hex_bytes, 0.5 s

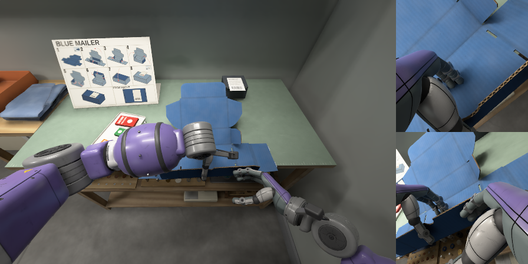R 118 455 170, -91 40 12, 21 19 96, 76, tips 15 2 125, 21 92 125, 5 95 125, -12 92 121. L 25 488 253, -2 97 -26, -11 -26 -96, 80, tips 15 -1 125, 21 -95 126, 4 -97 125, -12 -96 122. Base. Head 0 50. Camera 518, 0 77 64, 100 0 0

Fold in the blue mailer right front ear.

65A83D6E774A8224EA3778008008008008008007F17E57FE8008008007FF80580D83F7FA7FC40680780D7FA7FA8057FC80281C7F7801818800800800800800800
